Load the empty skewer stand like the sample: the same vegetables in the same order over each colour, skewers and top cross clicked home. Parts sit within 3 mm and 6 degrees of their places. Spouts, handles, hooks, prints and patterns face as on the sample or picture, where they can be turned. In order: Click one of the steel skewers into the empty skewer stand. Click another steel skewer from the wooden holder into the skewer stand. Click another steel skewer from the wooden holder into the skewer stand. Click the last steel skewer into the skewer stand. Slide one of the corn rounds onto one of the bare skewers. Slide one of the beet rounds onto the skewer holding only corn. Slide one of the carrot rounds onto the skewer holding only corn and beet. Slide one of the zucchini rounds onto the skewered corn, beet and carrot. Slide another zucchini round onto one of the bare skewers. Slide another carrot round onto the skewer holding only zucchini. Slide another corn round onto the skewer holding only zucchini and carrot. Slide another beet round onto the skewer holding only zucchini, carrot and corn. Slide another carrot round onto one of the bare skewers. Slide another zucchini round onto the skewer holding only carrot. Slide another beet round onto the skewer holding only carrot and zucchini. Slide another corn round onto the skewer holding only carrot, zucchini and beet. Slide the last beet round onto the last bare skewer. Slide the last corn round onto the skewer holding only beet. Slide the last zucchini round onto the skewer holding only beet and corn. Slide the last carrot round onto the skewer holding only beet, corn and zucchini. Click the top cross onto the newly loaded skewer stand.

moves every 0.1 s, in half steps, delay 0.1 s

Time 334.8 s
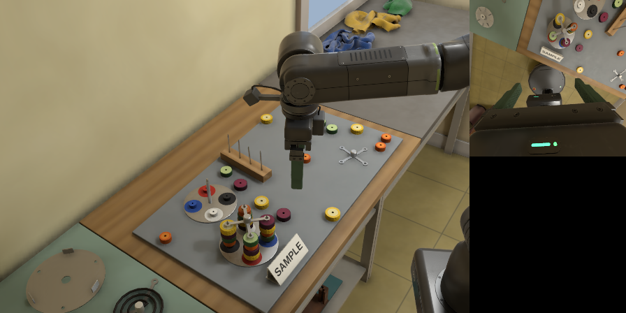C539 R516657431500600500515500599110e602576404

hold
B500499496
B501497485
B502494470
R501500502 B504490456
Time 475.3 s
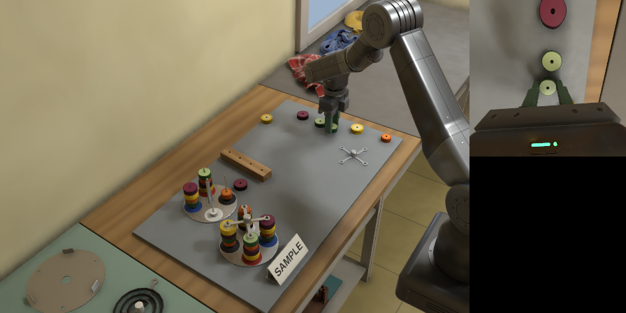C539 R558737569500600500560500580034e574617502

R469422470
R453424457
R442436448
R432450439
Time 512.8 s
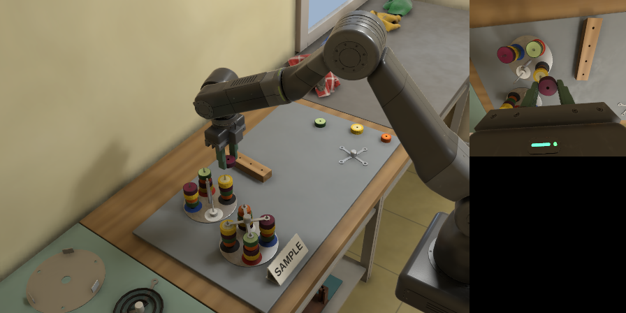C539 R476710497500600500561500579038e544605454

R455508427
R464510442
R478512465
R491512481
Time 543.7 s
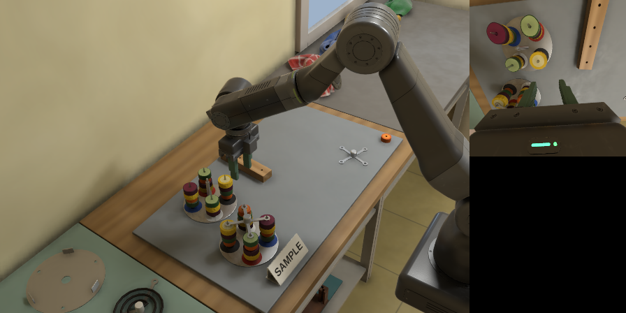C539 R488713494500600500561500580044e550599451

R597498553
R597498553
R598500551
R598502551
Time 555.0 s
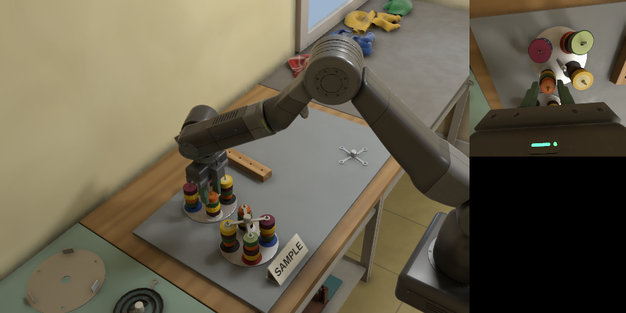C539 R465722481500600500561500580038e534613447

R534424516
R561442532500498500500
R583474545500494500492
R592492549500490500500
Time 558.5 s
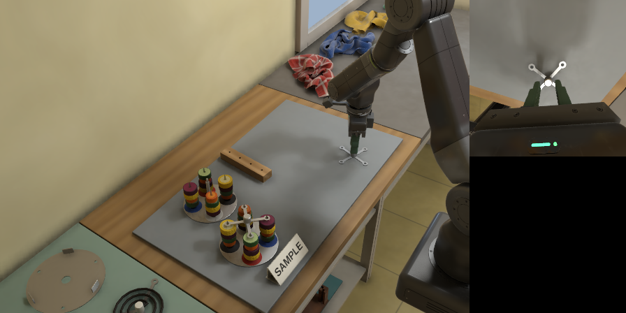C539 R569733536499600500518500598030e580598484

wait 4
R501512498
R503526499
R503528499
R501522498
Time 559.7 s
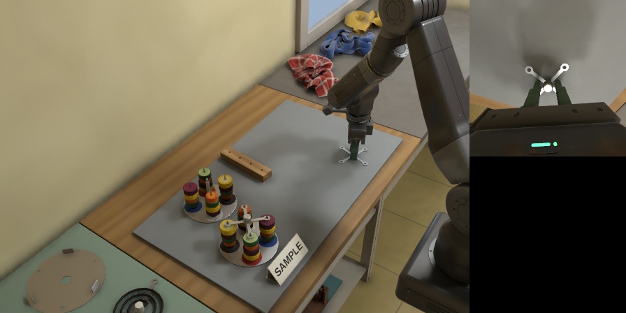C539 R570739536500600500518500598030e578602488

hold
hold
hold
hold
hold
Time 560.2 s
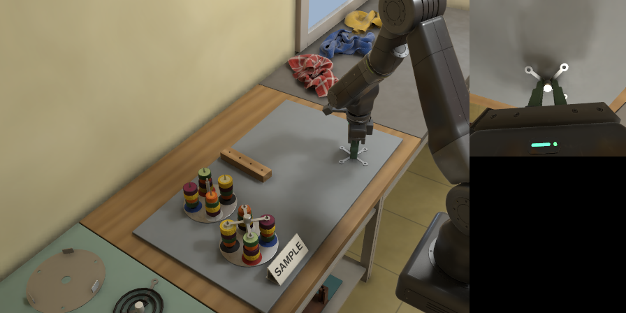C539 R570739536500600500518500598019e578602488

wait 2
R499480497500502500500
R495458496500504500500
R479434489501506498500
R460420481501506498500
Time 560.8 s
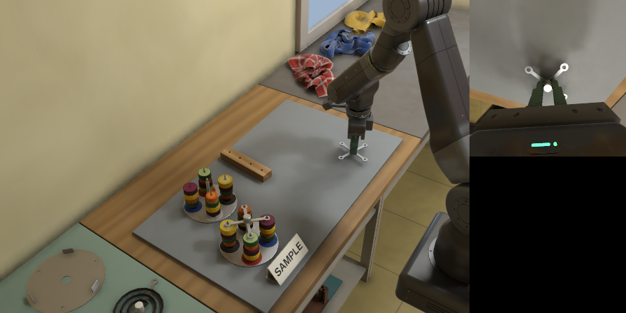C539 R569733536500600500520500598018e580599485

R440424473500508500500
R425438467499508502500
R413450464500508500500
R410460461500508500500
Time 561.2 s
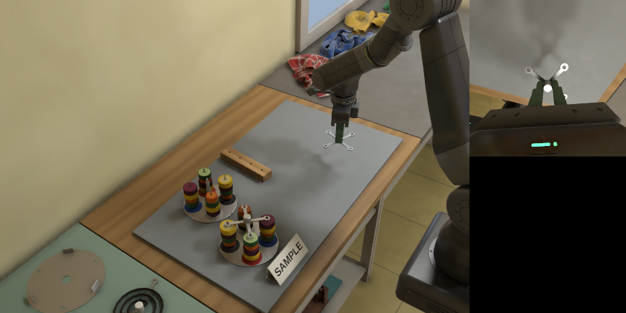C539 R554718530500600500525500597018e579592473

R407470459499506502500
R407474459499506502500
R404480460500508500500
R402484459500508500500
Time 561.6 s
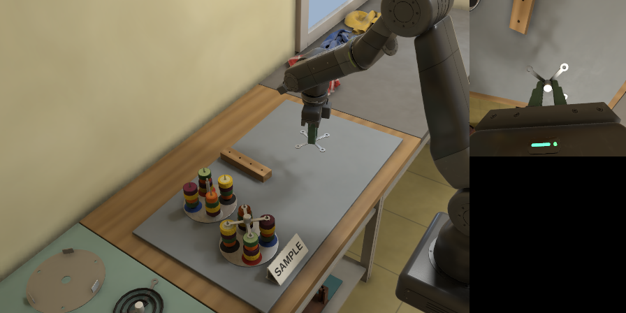C539 R534712522500600500531500595018e573591465

R405486458499508502500
R405488458499508502500
R405492458499508502500
R403494458500508500500
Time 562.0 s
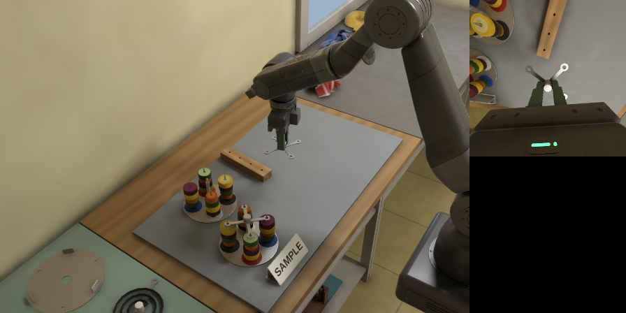C539 R512709513500600500537500593018e564594460

R402496459500508500500
R404496460499506502500
R404498460499506502500
R405500458499508502500
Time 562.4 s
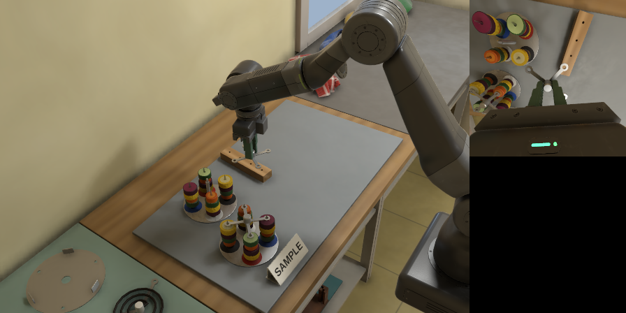C539 R490708504501600500542500591018e553599456

R405502458500508500500
R409504462500508500500
R422508468501508503500
R441512475501508503500
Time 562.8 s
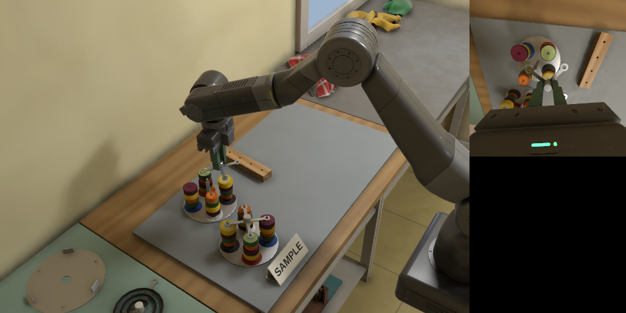C539 R469710495501600500547500588018e541608453

R466514484499506502500
R485514494
R496508498500502500500
hold
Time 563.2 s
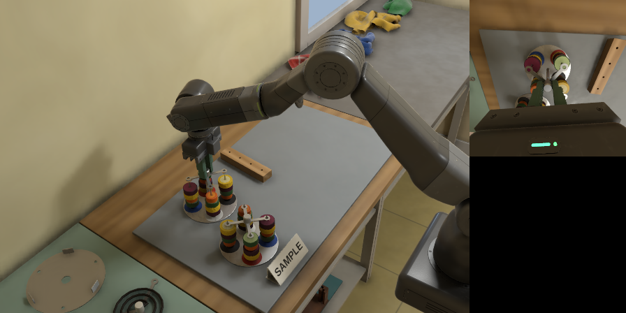C539 R462713493500600500550500586018e535613452

hold
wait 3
R504498502
R506498502
hold
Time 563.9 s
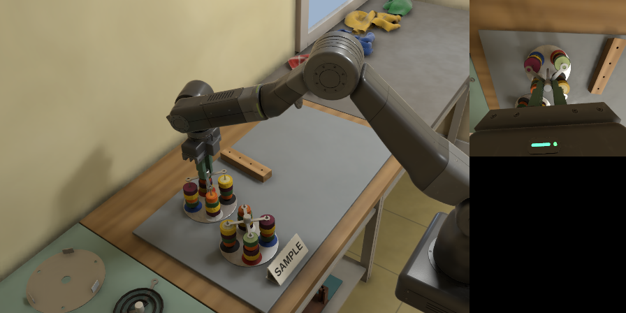C539 R462713493501600500551500586018e535613452

hold
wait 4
R502506501
R500512500
R500516500
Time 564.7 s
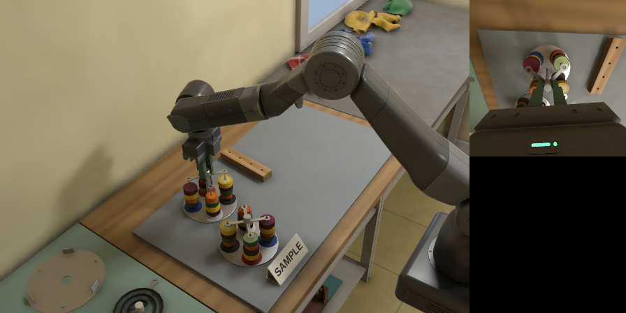C539 R463713493501600500551500586018e535613452

R503516499
R503516499
R503516499
hold
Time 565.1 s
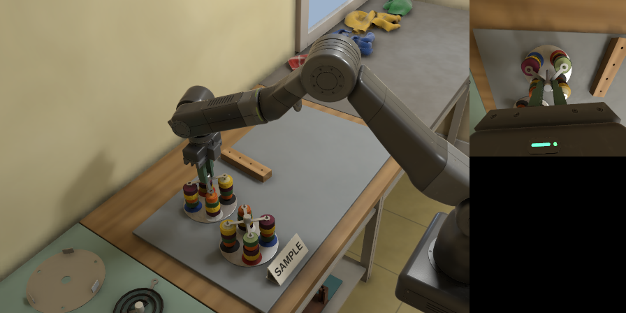C539 R462717493501600500551500586018e534615452

R502502501
R502502501
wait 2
R502510501
R503518499
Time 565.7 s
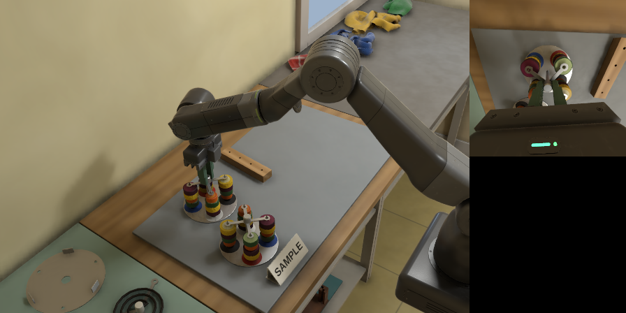C539 R462718493500600500551500586018e533615452

R503526499500500500500
R503530499
R503532499
hold
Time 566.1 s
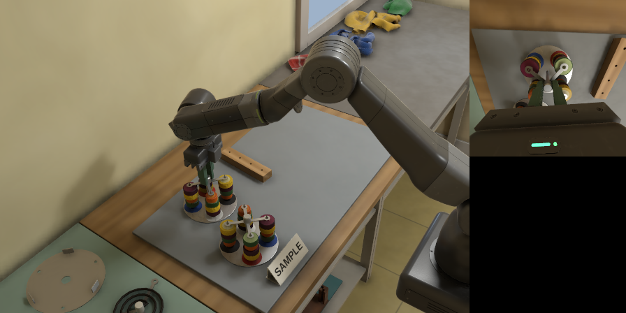C539 R462719493499600500551500586018e533616453

hold
R503526499
R503520499
R503510499
R503502499498500499527
R503500499
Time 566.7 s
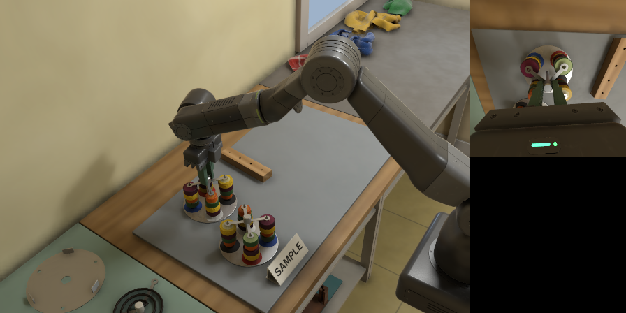C539 R462719493500600500551500586018e533616452

hold
hold
hold
hold
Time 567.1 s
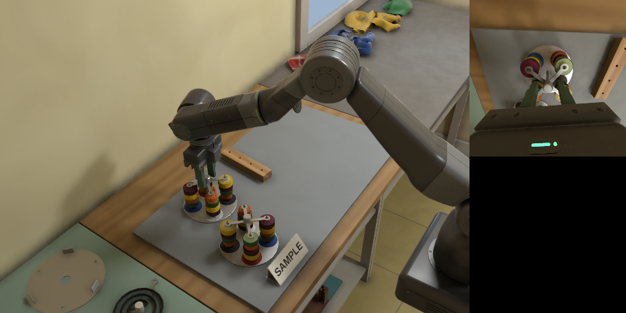C539 R462719493500600500551500586046e533616452

R502494501
R502482501
R504464500
R512440492
